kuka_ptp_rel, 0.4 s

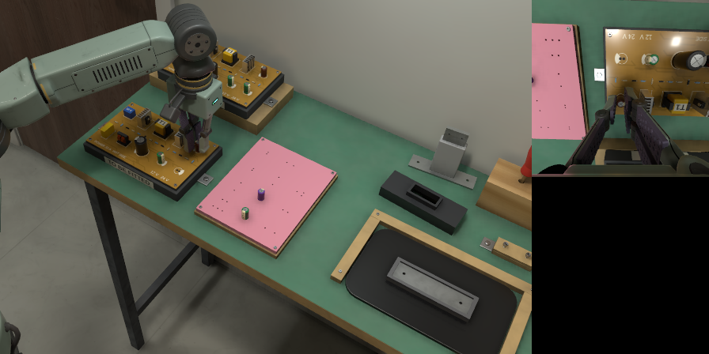R joints -65 100 82 86 81 99 144, 751 202 916, 0 0 -100, -24 97 0, 12. Torso joints 618. Camera 250 -435 1728, 49 45 -75, 71 -71 4

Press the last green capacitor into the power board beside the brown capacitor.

GRIP(24.9)
